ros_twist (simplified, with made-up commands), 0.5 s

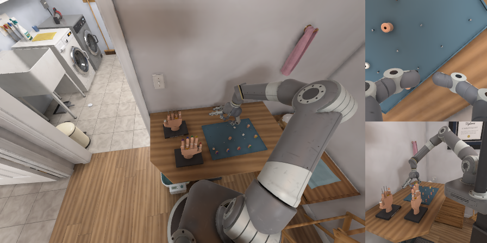R 654 77 101, 0 3 -100, 30 95 3, 17, tips 0 -21 158, 30 125 157, 0 19 161, -30 124 157. Base. Head 20 54. Camera 9 181 880, 55 20 -81, 34 -94 0

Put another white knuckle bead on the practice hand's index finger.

twist: {linear: {x: 0.055, y: -0.143, z: -0.119}, angular: {x: 0.00, y: 0.01, z: 0.36}}
gripper: {position: 0.017}
thumb: {thumb_x: 0.000, thumb_y: 0.000, thumb_z: 0.000}
index: {index_x: 0.000, index_y: 0.000, index_z: 0.000}
middle: {middle_x: 0.000, middle_y: 0.000, middle_z: 0.000}
ring: {ring_x: 0.000, ring_y: 0.000, ring_z: 0.000}
cmd_vel: {linear: {x: 0.000, y: 0.000}, angular: {z: 0.000}}
head: {pan: 0.00, tilt: 0.00}
